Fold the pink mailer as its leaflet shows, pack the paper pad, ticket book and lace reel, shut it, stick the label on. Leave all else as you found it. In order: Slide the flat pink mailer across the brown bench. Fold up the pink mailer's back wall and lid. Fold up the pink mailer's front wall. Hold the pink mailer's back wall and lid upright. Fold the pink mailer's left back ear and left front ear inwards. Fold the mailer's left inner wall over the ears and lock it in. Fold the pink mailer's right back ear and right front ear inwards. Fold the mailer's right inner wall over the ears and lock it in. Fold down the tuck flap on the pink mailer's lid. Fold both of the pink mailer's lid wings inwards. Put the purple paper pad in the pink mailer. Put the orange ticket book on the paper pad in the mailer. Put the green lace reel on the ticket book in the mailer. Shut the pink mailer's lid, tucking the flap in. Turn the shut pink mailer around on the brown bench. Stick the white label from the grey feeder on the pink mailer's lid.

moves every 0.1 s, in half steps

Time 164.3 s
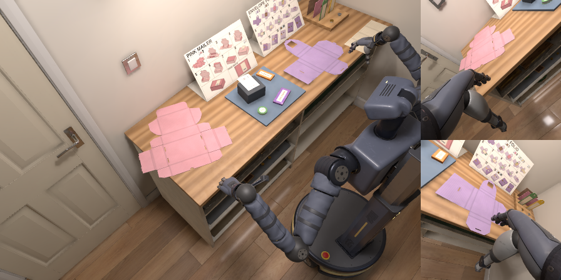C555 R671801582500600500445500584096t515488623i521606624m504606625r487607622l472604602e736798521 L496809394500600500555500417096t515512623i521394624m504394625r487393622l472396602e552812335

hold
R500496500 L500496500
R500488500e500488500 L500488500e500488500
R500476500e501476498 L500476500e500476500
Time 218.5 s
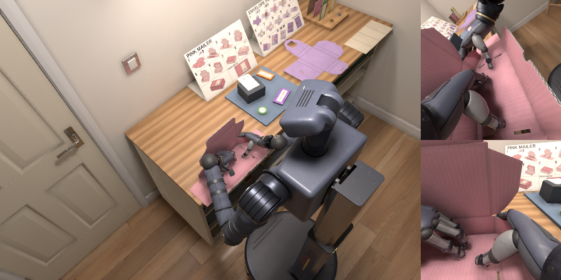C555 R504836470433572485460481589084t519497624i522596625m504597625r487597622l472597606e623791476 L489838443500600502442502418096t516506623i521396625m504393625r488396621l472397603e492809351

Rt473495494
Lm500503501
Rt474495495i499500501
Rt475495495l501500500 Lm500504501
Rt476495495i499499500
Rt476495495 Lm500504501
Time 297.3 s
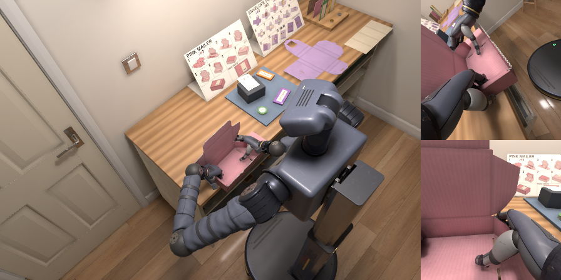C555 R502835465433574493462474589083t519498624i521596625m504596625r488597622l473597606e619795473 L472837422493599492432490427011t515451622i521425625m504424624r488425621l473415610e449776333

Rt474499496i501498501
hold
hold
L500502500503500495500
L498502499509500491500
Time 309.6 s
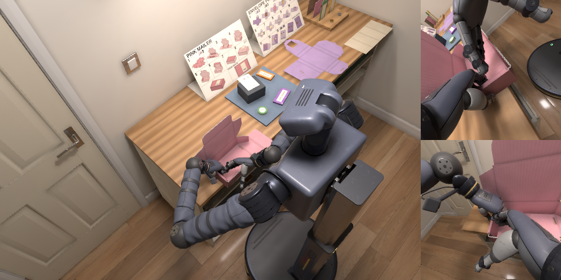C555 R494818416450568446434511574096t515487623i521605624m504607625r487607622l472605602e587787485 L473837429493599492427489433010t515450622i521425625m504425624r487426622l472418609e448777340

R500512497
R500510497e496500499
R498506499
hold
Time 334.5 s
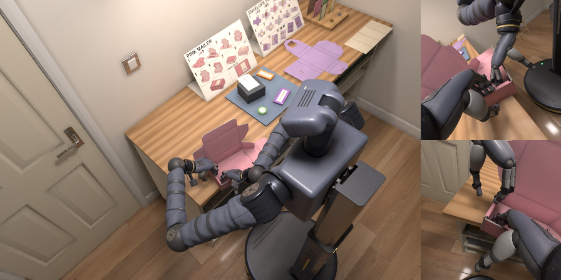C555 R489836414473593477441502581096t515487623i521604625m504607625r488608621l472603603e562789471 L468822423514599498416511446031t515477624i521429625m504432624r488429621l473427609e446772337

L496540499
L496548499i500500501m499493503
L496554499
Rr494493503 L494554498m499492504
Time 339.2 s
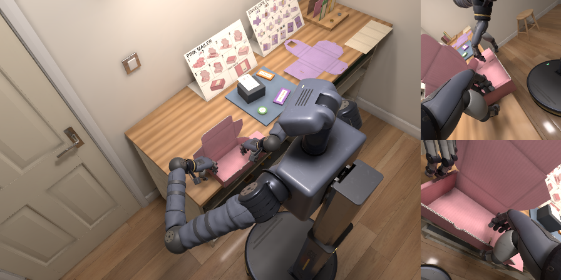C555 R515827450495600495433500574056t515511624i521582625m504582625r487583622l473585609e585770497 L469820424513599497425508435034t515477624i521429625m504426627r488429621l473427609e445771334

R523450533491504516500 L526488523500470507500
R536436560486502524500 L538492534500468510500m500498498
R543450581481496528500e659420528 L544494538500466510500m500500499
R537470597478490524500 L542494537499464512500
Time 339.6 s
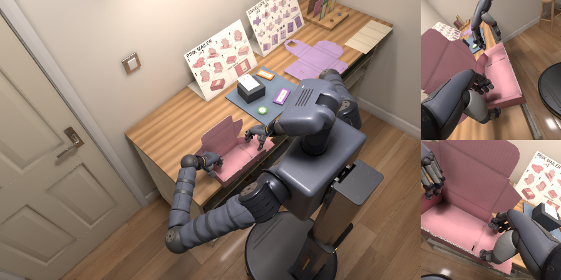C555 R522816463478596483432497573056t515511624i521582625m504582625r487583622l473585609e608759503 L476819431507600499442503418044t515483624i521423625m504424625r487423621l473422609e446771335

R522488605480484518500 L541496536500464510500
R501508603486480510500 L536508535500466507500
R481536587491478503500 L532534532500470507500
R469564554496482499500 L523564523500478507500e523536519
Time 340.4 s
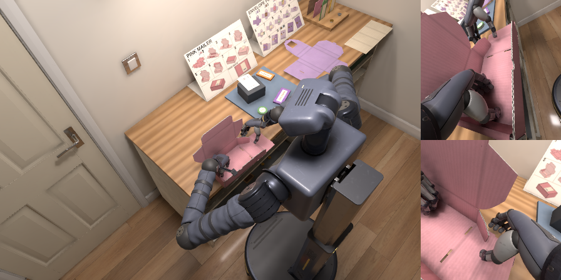C555 R518833481477593470421500561056t515511624i521582625m504582625r487583622l473585609e618755502 L484838439500600499465499406044t515483624i521424625m504424625r487423621l473421609e453783341

L500524500
L501524498
L500524497t501499501
Li501498501
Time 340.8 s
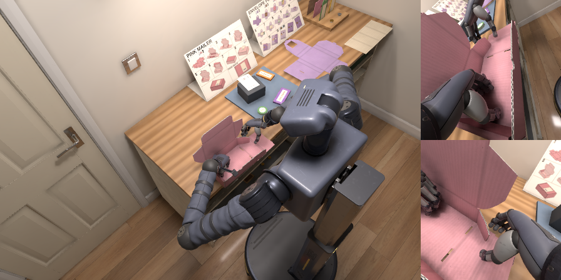C555 R518833481477593470421500561056t515511624i521582625m504582625r487583622l473585609e618755502 L485838439500600500465500406044t514484624i521426625m504425625r487423621l473421609e453783341

Lt501498501i501497501m500498501
hold
L499526494t501497501i500496501
hold
R497502505 Li500495501
Lt501497500
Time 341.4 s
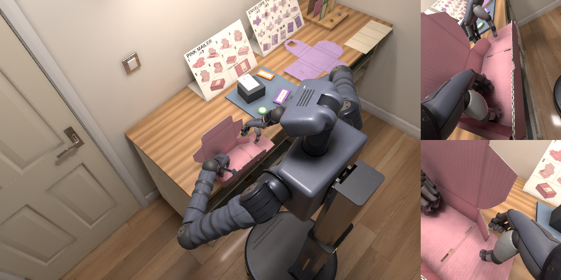C555 R518833481477593471421500561056t515511624i521582625m504582625r487583622l473585609e618755502 L484838439499600500465500406043t515484625i521426625m504424625r487423621l473421609e453783341

R495502504 Li500495501m500498501
Li500494501
hold
R499502502 Lt501497500
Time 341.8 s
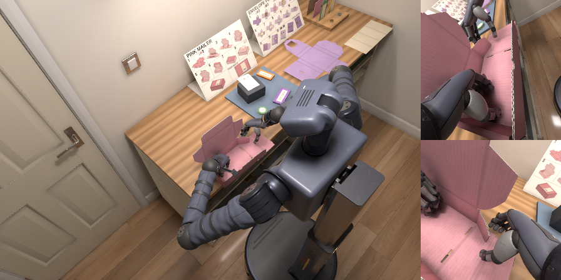C555 R518833481477593471421500561056t515511624i521582625m504582625r487583622l473585609e618755502 L484838439500600500465500406043t515483625i521425625m504424626r487423621l473421609e453783341

R501500481505502496500 Li501493500
R504498456511506491500 Lt501496499m501498500
R497496434514510488500
R485498424514512488500 L501526496498498499500i500494501
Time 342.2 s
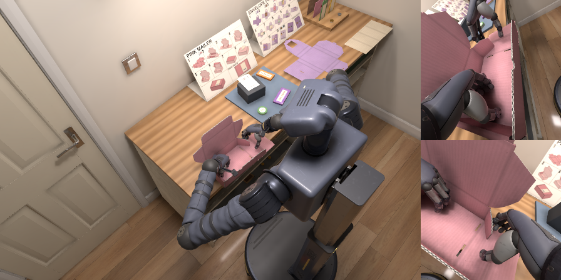C555 R518832471482596479425500566057t515511624i521584625m504582625r487583622l473585609e615759502 L484838439499600500465500406045t515484624i522424625m504424625r487423621l473421609e453783341

R460500428514512488500e404548494 Lm500498501
R441500442512510486500i501498500e386540491
R475498483506508492500e450516494 Lt501495500
R528494522499508502500t500497500i501503500m500503500r500503500l500503500e537488504
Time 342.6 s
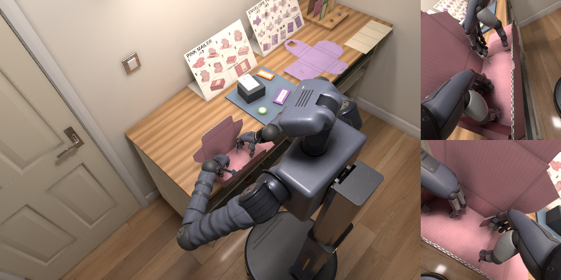C555 R512832463487598487430500571056t515511624i521581625m504582625r487583622l473585609e598767500 L484838439500600501466501406045t515483624i521423625m505423625r487423621l473421609e453783341

R551462531497510505500t500496500i500505500m500504500r500504500l500502500e562468512 Lt501495501
R545426516498512503500i500505500l500502500e545464512 Lt501496501i499495501
R544430499504516505500i500502500l500501500e538480505 L500526497m499499501
R555458487509520511500e542502493 Lt502495500m499499500
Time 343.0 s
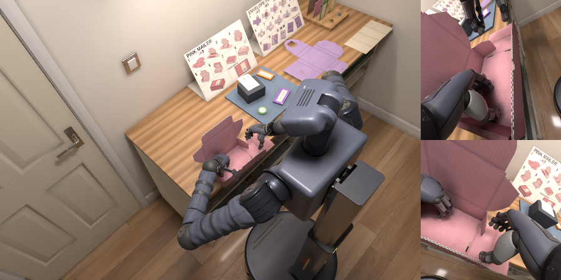C555 R524819465480598490438496578064t515508624i521587625m504586625r487587622l472589609e609761502 L485838439500600500466500406045t514483625i521424626m504423626r487423621l473421609e453783341

R563490483511524515500
R559516482512524518500 Lt502495500
R532556486508518510500 Lt503495500i500494500m500501500
R501586491503512502500e487550476 Lt503495500
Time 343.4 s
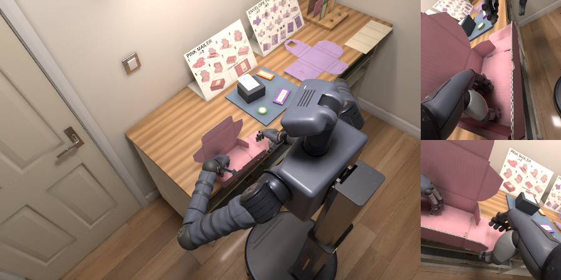C555 R533825462470595500451484586064t515507624i521587625m504586625r487587622l472589609e616769497 L485838439500600500466500406045t514483625i521424626m504422625r487423621l473421609e453784341

R480566511e480524491
R472526534500498497500e488492506 Li501494501
R461502546499494494500e486478517 Lm500501500
R451500542500492493500e474482516 Li500495501m500502500
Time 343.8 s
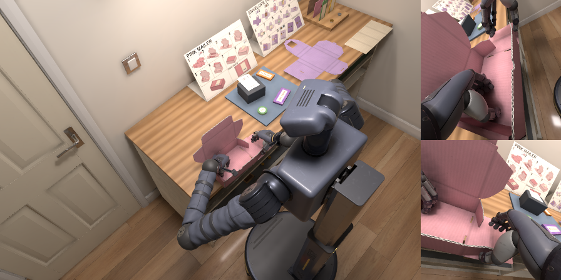C555 R527831468473596500450485585066t515506624i521587625m504586625r487587622l472588609e613770497 L484838439500600500466500406044t515483625i521423626m504423625r487423621l473421609e453783341

R438502515500488490500e450494512
R430504488498484489500t500498500i500504500m500504500r500504500l500504499e431504505 Lt503495499i500495500m501500500
R430508468499482484500t501489500i500512500m500512500r500512500l500510496 Lm500499500
R437512461501480481500t503483499i500513500m500516500r500513500l501509496
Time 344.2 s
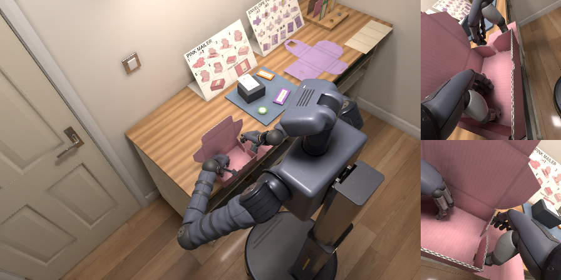C555 R513832464482598497439491579080t512500624i521594626m504594625r487595622l472595607e599770498 L484838439500600500466500406044t515483624i521423625m504424625r487423621l473421609e453783341

R447510461502486487500t504483498i500510500r500510500l500508496
R456504465t506487497i501506500r500506500l499506497e441516486 Lt503494500
R468502473t506491497i500505499l499506497e458512487
R478502480t506492497i500501500m501504500
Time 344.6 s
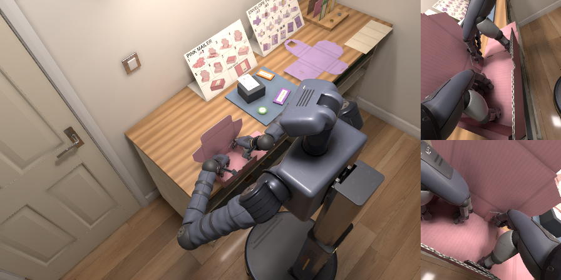C555 R506833458486599498435493576094t513493624i521603625m503600626r487603622l472600604e587773496 L484838439500600500466500406045t515483624i521423625m504424625r487423621l473421609e453783341

R486502488t506492497m501505499 Li500496501
R493502493t508492497m502506499
Rt506494498m502507499 Lt504493500
R495502497t507495499
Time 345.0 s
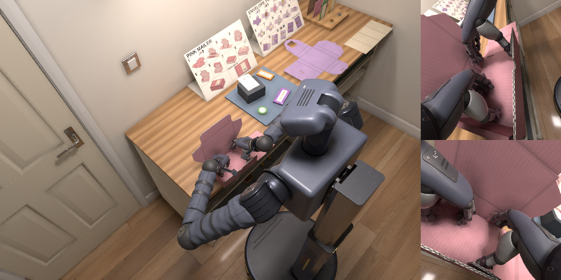C555 R505833457486599498435493576093t516494623i521603625m503600626r487604622l472601604e585774495 L484838439500600500466500406045t515484624i521424625m504424625r487423621l473421609e453783341

R495502497t503495499m503508499
Rt503502502i500496500m502501499r500498500l500497502 Lm500499501
R502502501t500511501i500488500m501490499r500489500l500490505
R509502509t499511500i500488500 Lt504493500i500496501
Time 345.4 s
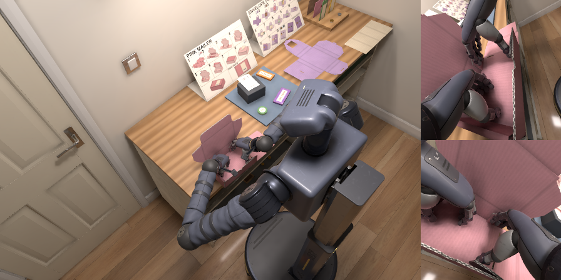C555 R505833457486599498435493576078t517501626i521594625m504595625r487596622l472595607e585774495 L484838439500600501465501406044t515483624i521423625m504423625r487423621l473421609e453783341

R521504522t498506499i500498500m500495500l500496502 Lt504493500
R532504532t499509500i500494500m500496500r500494500l500498501
R542502537t500523499i500484500m500491500e553480518
R550500540t501531496i500480499m500489499r500495500l500496501e562474519
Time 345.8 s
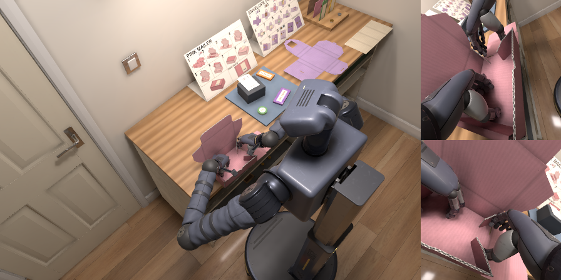C555 R513833463486599498435493576048t516520625i521581626m504586625r487589622l472591609e593771498 L484838439500600501465501406044t515483625i521423626m504423626r487423621l473421609e453783341

R548492536504500505500t501524495i500486499m500490499e561476514 Lm500499500
R542482527509502511500t499482500i500509500m500503500e556482507
R537476524512502514500 Li499497501
R525484517509502509500t499477502
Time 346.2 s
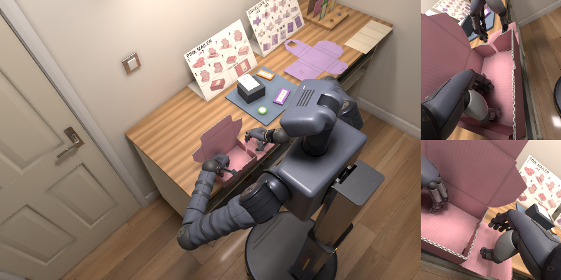C555 R522828469479598504437483575058t515512624i521584625m504586625r487587622l472588609e606767500 L484838439500600501465501406044t515483625i521423626m504423626r487423621l473421609e453783341

R509496509 Li499497500
Lm500501500
hold
R498502503 L498502503500500500500i500497500
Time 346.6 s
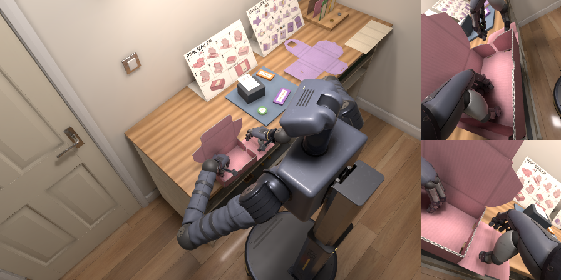C555 R522828469478597505437482576064t515508624i521586625m504586625r487587622l472588609e608766500 L485838439500600500465500406043t516481625i521423625m504423625r487423621l473421609e453783341

hold
Lt500500499
Lt497504500i500501500
Lt497505500i500502500
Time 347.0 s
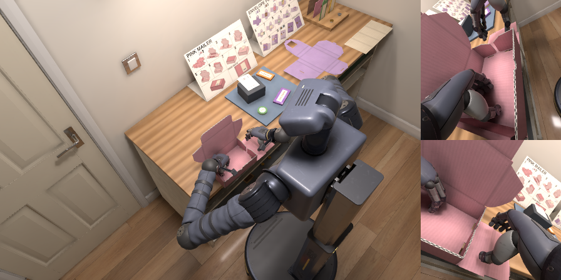C555 R522828469478598505437482576064t515508624i521586625m504586625r487587622l472588609e608766500 L484838440500600501465501406042t517480624i521421626m504424625r487423621l473421609e453784341

R504498501502500501500 L500508497
R509496504504500505500 L500520493t498503500i501502500
R525490503509500504500t500492500i500508500m500508500r500508500l500505499 L500524490i501502500
R545482502519498501500t500485500i500517500m500516500r500516500l500511496 Lt498503501i501502500
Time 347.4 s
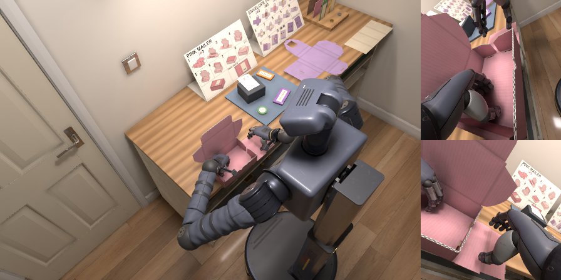C555 R526826470476597510437477574073t515503625i521591626m504591625r487592622l472592608e611766499 L485838440500600502466502406043t516481624i521422626m504424625r487423621l473421609e453784341

R559480502524496500500t500482498m500517500r500518499l500512495 Li501503500
R562478502526496498500t500488498i500508499m500512500l500510495 Lt498504501
R548482502518498498500i500504499 Lt498505501
R522494500508498499500l500503498 Li500503500
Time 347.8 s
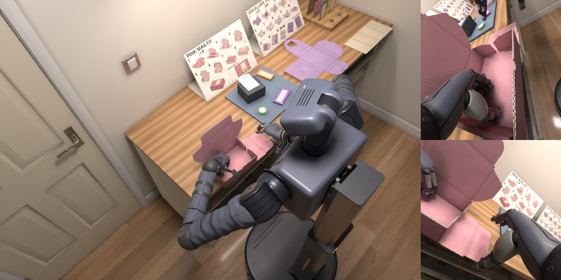C555 R538822471476594524436466568096t515488623i521604625m504606625r487607621l472603603e620765498 L485838440500600501466501406042t515480624i521423626m504424625r487423621l473421609e453784341

R502500501503500500500 Lt498506501
Re492498504 Li500503499m500500499
hold
Lt499507501i500503500
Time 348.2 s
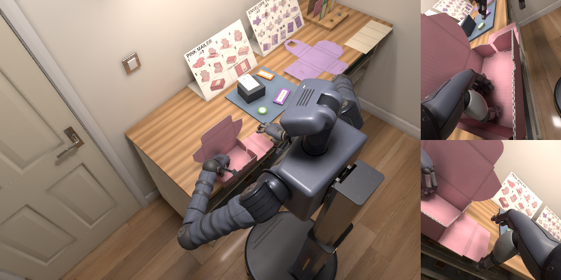C555 R538822471476594525436465568096t515488623i521604625m504606625r487607621l473602604e619764498 L485838440500600501466500406040t514480624i521426625m504424625r487423621l473421609e453784341

L497524493t499508501i500500501m500500501
Li500498500
Lt500508501i500497500
R497502500 Lt500509501
hold
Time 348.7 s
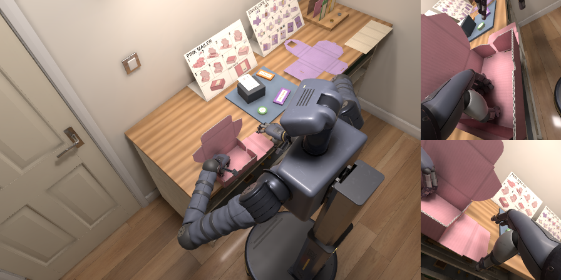C555 R538822471476594525436465568096t515488623i521604625m504606625r487607621l473602604e619764498 L485838440500600501466501406042t514481624i521424625m504424625r487423621l473421609e454784341

hold
Lt500510501m500499500
hold
Li500499501
Lt500511501
hold
hold
Lt501511501i500498500
hold
Li500497500
Lt501512501
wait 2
Lt501513501
hold
Li500497500
hold
Lt501513501
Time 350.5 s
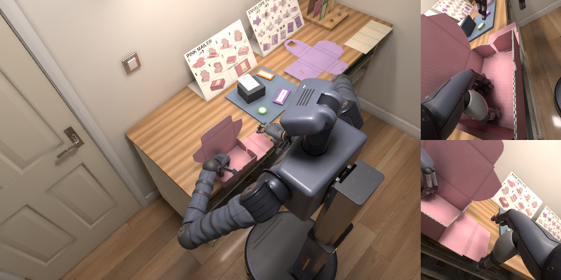C555 R538822471476594525436465568096t515488623i521604625m504606625r487607621l473603603e619764498 L485838440499600501465500406044t515482624i521422625m504423625r487423621l473421609e453784341

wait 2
Lt500502500i500501500m500501500
Lt501494500i500504500m500502500
Lt501492499i500505500
Lm500502500
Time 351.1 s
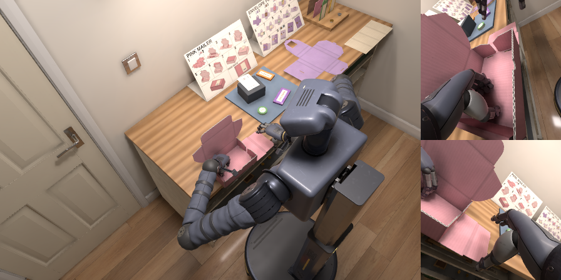C555 R538822470476594525436465568096t515488623i521604625m504606625r487607621l473603603e619764498 L485838439500600501466501406042t515480624i521421626m504425625r487423621l473421609e453784341

Lt501495499
Lt500497500
Lt500499500i500505500m500499500
Lt500500501
Li500504500
Lt500501501m500499500
hold
Li500503500
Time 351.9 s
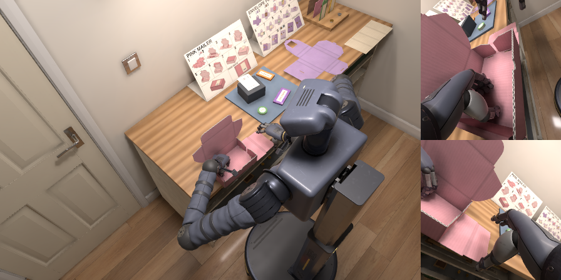C555 R538822471476594525436465568096t515488623i521604625m504606625r487607621l472603603e619764498 L485838440500600501466501406042t515480624i521421626m504424625r487423621l473421609e453784341

hold
Lt500502500
hold
hold
Lt500501501
Lt500500501i500503500
hold
hold
hold
hold
Li500503500
Lt500501500
hold
hold
hold
Lt501500501
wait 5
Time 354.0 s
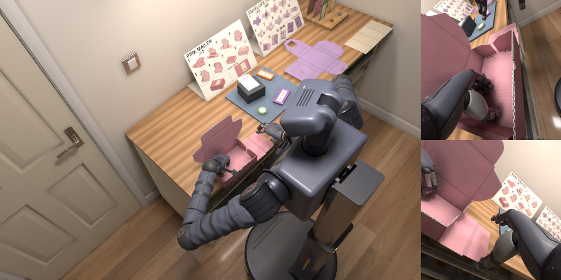C555 R538822471476594525436465568096t515488623i521604625m504606625r487607621l472603603e619764498 L485838440500600501465501406042t515481624i521422626m504424625r487423621l473421609e453784341

Lt500501500
hold
hold
hold
Lt501500501
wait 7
Lt500501501
hold
Lt500502500
hold
hold
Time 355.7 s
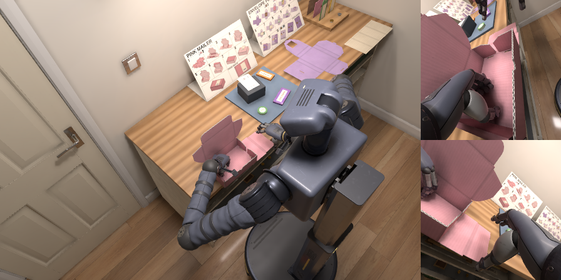C555 R538822471476594525436465568096t515488623i521604625m504606625r487607621l472603603e619764498 L485838440500600501466501406043t515481624i521422626m504424625r487423621l473421609e454784341

Lt500501501
Lt501500501
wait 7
Lt500501501
hold
hold
Lt500502500
hold
Li500502500
hold
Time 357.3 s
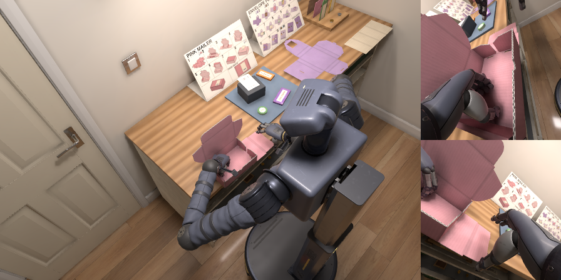C555 R538822471476594525436465568096t515488623i521604625m504606625r487607621l472603603e619764498 L485838440500600502466501406043t515481624i521422626m504424625r487423621l473421609e454784341

Lt501500501i500503500
hold
hold
hold
hold
hold
Li500503500
Lt500501500
hold
hold
hold
Lt501500501
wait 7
Lt500501501
hold
Lt500502500
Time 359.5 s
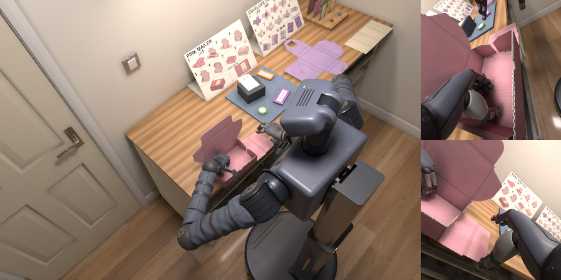C555 R538822471476594525436465568096t515488623i521604625m504606625r487607621l472603603e619764498 L485838440500600501466501406042t515480624i521421626m504424625r487423621l473421609e453784341

R511520488505500503500 L499526494
R531550466514500512500 L502526494498498499500i500502500
R542566454518502520500 Li500502500
R538562456519504525500 Lt501500501
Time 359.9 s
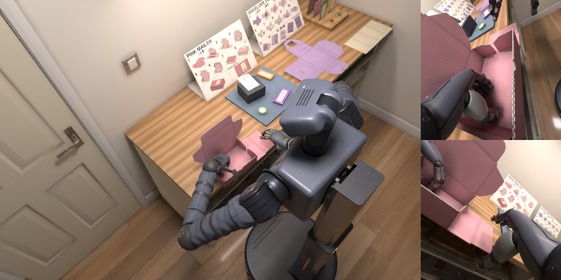C555 R543830465469589533439455565096t515488623i521604625m504606625r487607621l472603603e621773493 L485838440500600502466502406043t514481623i521422625m504424625r487423621l473421609e454784341

R527554465518508527500e506566450 L500526493t501499501
R522548472517510529500e512562445
R520544475517510529500e515558440
R519542477515508528500e514554439
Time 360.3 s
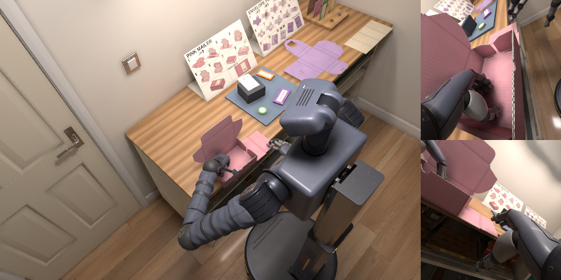C555 R549840458454576546455435561096t515488623i521604625m504606625r487607621l472603603e623786481 L485838440500600501466501406042t514481624i520422625m504424625r487423621l473421609e454784341

R516548477513508526500e513552433
R515560479512508525500e514552424
R510574485509506519500e513548421
R502588497e500540434
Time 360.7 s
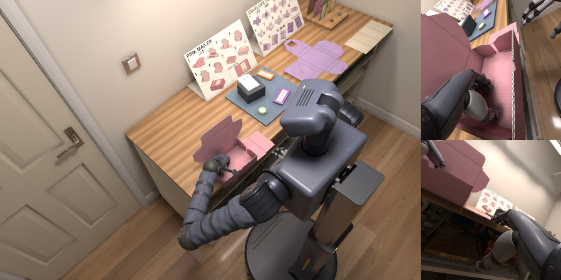C555 R552852454444561555472423557096t515488623i521604625m504606625r487607621l472603603e626797466 L485838440500600501467501406042t513481624i520422625m504424625r487423621l473421609e454784341

R482572522 Lt502500500
R456536552
R455494554
R475462529
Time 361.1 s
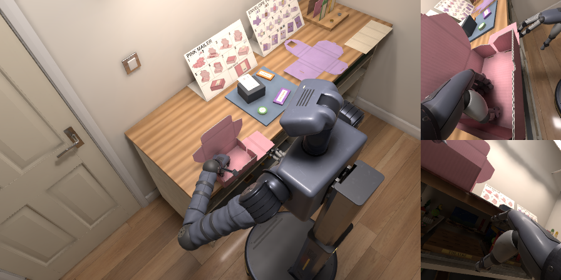C555 R545860462443561556472422557096t515488623i521604625m504606625r487607621l472603603e622799464 L485838440500600501466501406043t514481623i520422625m504424625r487423621l473421609e454784341

R495452507
R500456503t500502501i500499500m500499500r500498500l500499501 Lt501498501i500503500
R500454503498496496500t500511502i500491501m500491500r500490500l500492504
R502444504496490488500t500515501i500489500m500488500r500487500l500491505e525460542
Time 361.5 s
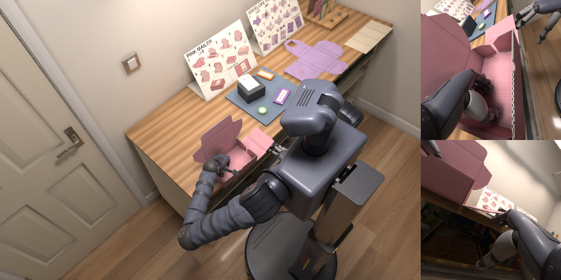C555 R545850462444562554470424557095t515491624i521600626m504602625r487603621l472601604e626795469 L485838440500600501466501406042t513481624i520422625m504424625r487423621l473421609e454784341

R499434504491486481500i500491500m500488500r500488500l500492504e528448551
R494426501489484478500t500504501i500501500m500500499r500495500l500497501
R480434501490482486500t501517500i500493500m500495500r500497500l500499501 Li501503500
R461454507494482501500t501527498i500487499m500492499 Lt502499500i501502500
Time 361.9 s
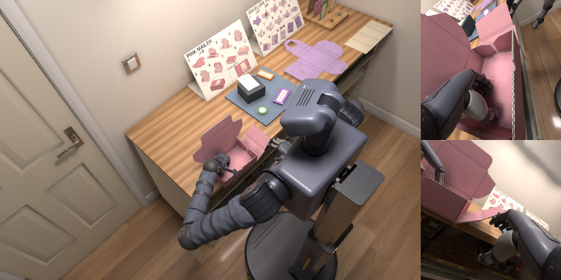C555 R544836462447573544454432558071t515506625i521590626m504593625r487592621l472593608e632784479 L485838440500600501466501406042t513481624i520422625m504424625r487423621l473421609e454784341

R450470512499480512500t502530496i500485499m500489500
R448474515501480516500t499486499i501508499m500501500 Lt502500500
R453478511499480512500t499477501i501515499
R461482507498478503500t499478501i501515499 Lt502499501
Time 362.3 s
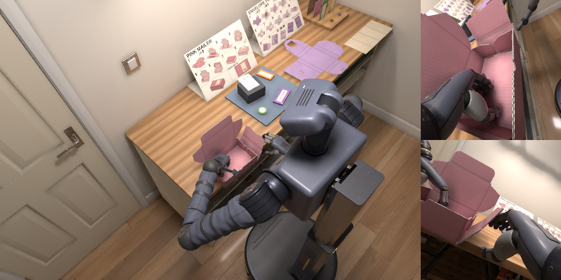C555 R534830464435568535452428551062t515511624i521588625m504588625r487591621l473591609e631780483 L485838440500600501466501406043t514481623i521422625m504424625r487423621l473421609e454784341

R465486505498478499500i500509499m500502500
R466486503498478499500i500505500 Lt502498501i500503500
R466486500498480496500i500502500e488478524
R468488497499480492500i501500500
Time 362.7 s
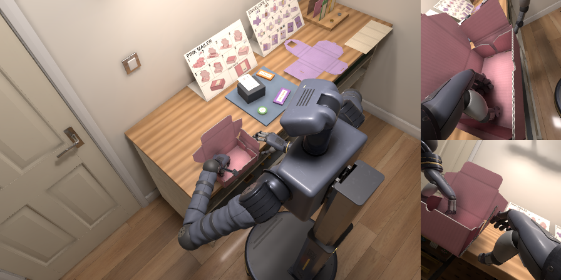C555 R527827464432569523444430544074t515504624i521595625m504590625r487591621l473591609e629776488 L485838440500600501466501406042t514481624i521422625m504424625r487423621l473421609e454784341

R469492495498482489500i501498500
R472492495498482489500 Li500502500
R469492493498480486500i501498501 Lt502499500
R461492490498480482500i501499501
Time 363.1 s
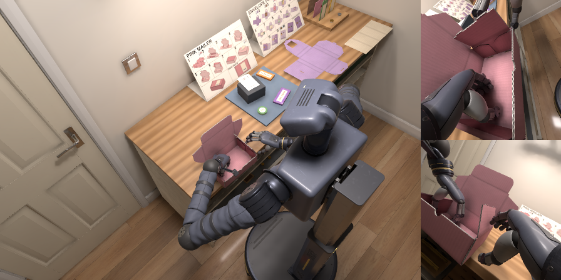C555 R521825462435575513433435536072t515503624i520591625m504590625r487591621l473591609e627772491 L485838440500600501466501406043t513481624i520422625m504424625r487423621l473421609e454784341

R462494488499478480500i502500500 Lt502500500
R472498491503476482500i502499500 Lt502499500i501502500
R483502493503476485500
R485504494503478485500 Lt502498501
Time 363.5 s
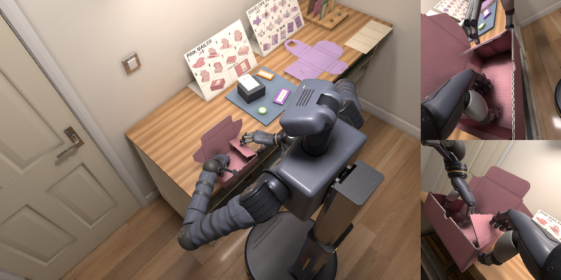C555 R516824460443582504420444523073t515503624i521592625m504590625r487591621l473591609e623767495 L485838440500600501466501406043t513481623i520422625m504424625r487423621l473421609e454784341

R484506499501482481500i501498500e471472524 Lt502497501i500503500m500501500
R481508503503488475500 Lt502496501
R479508505505492472500i501498500
R481510506503494471500i500497500m500499500r500498500l500499500 Lt502497500
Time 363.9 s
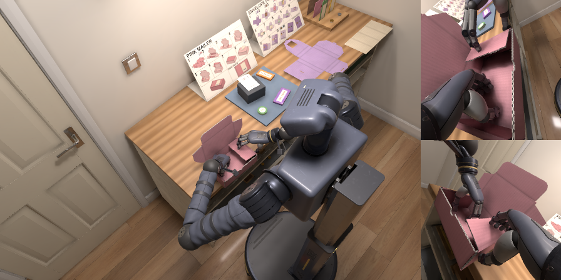C555 R513825459457590501410457513072t515503624i522590625m504590625r487591621l473591609e615762500 L485838440500600501466501406042t513480624i520422625m504425625r487423621l473421609e454784341

R485510507504488473500i499494500m500495500r500494500l500495501 Lt502499500
R491508509505480479500i499494500 Li501503500m500499500
R497506508503474482500i499494500m500495501r500494500l499499499 Lt502500500
R500506507503472482500i500494500m500495501r500495500l499502499 Lt502500501
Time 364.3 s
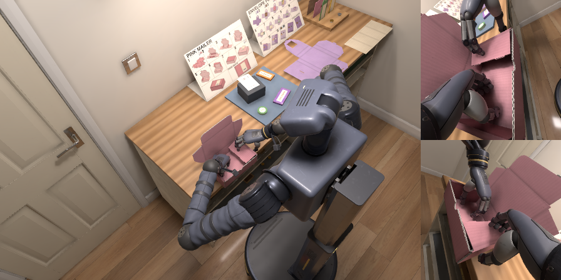C555 R512826460472596500404472499067t515503624i521583625m504587625r487585621l474583611e608753505 L485838440500600501466501406042t514481623i521422625m504425625r487423621l473421609e454784341

R498506506503472482500i500495500r500495500l499503498 Lt502499501
R498506506501472484500i500495500m500495500r500495500l499506498e450434516
R498506506501472484500i500495500m500495500r500495500l499508498 Lt502498500
R499508509503472482500i500495500m500499500r500500501
